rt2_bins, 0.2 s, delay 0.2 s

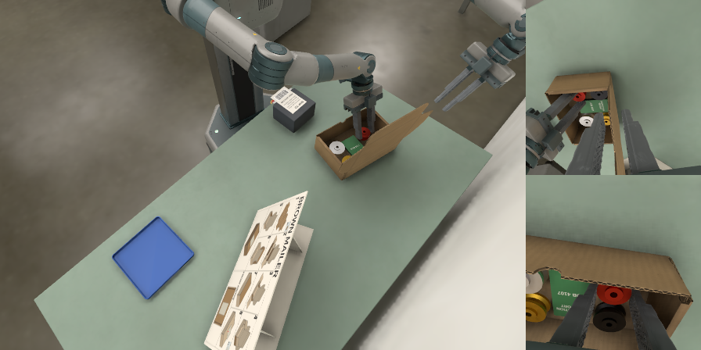R 635 150 30, 40 0 -91, 0 100 0, 45. L 767 277 234, -10 -47 -88, 99 0 -12, 24. Base. Camera 1050 -484 1000, -42 21 -88, 52 85 -5

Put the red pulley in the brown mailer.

0 128 128 147 128 128 128 132 125 122 115 128 128 128 167 128 128 128
